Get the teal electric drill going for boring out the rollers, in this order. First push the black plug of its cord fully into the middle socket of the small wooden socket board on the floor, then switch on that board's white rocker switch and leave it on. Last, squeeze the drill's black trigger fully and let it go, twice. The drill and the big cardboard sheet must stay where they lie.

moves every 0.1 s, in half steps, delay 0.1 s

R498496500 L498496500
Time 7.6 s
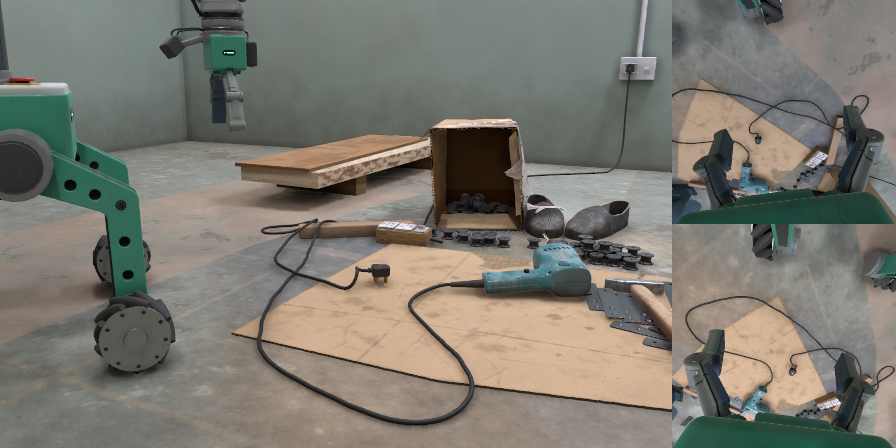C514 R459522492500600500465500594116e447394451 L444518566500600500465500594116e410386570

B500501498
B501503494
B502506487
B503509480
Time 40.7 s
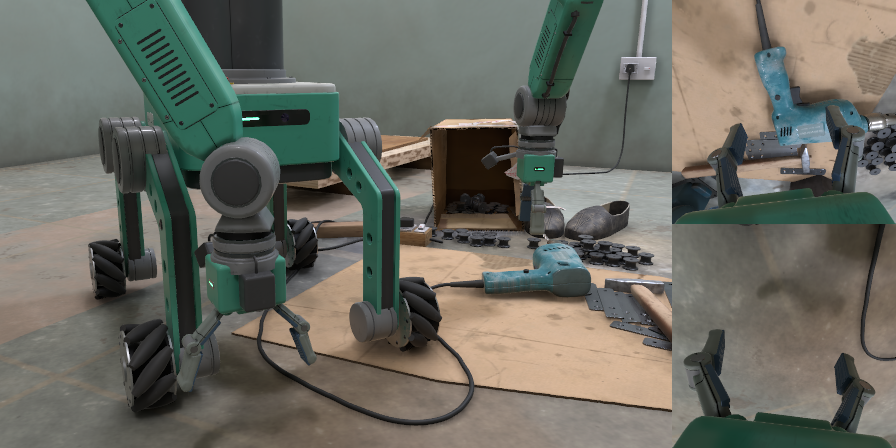C514 R476581404500600500590500543116e435453412 L592569531500600500510500599091e589443487

hold
hold
L498498500
hold
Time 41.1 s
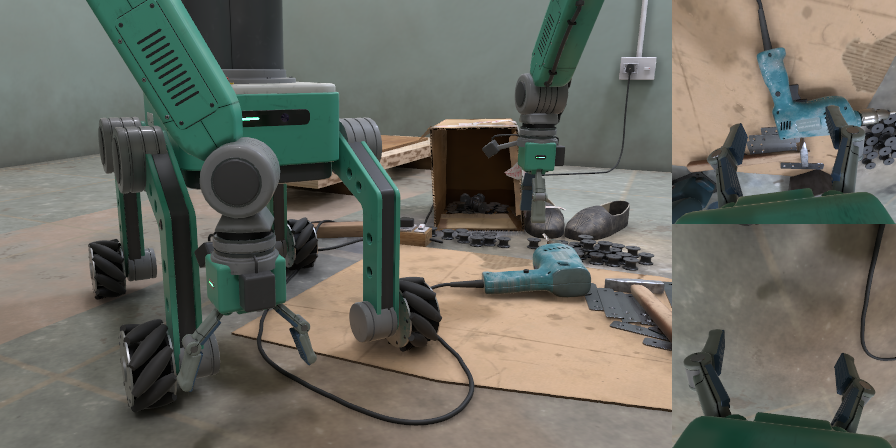C514 R476581404500600500590500543116e435453412 L592566531500600500510500599091e590441485

hold
hold
hold
hold
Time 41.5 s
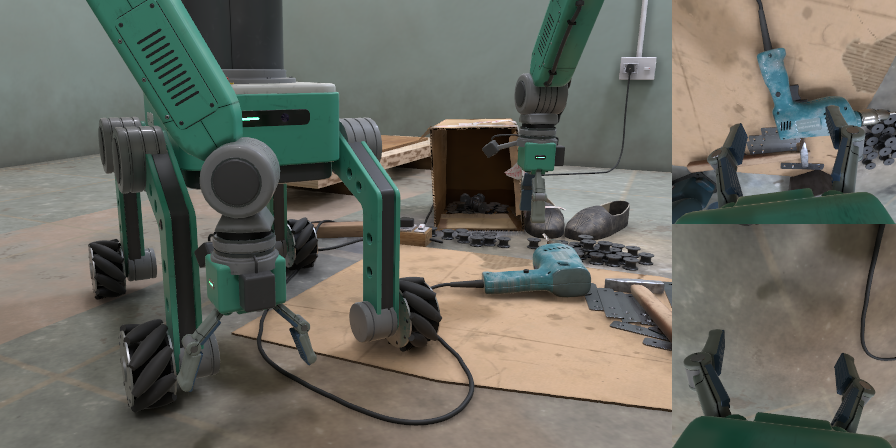C514 R476581404500600500590500543116e435453412 L592566531500600500510500599091e590441485

hold
hold
hold
hold
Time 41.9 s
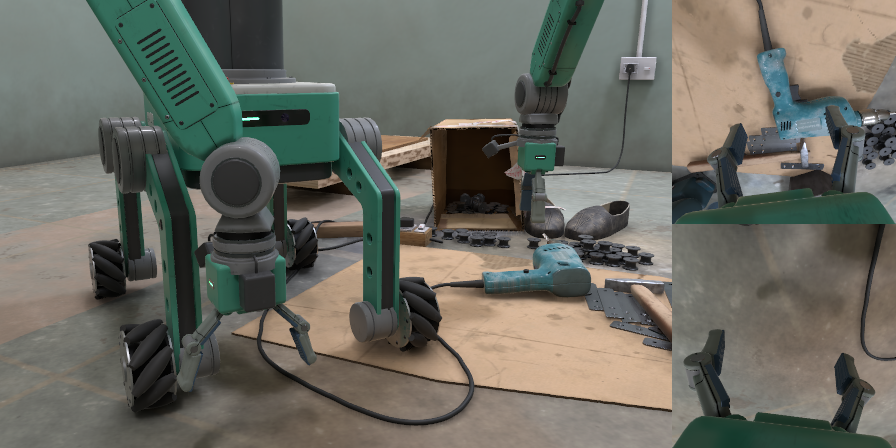C514 R476581404500600500590500543116e435453412 L592566531500600500510500599091e590441485

done
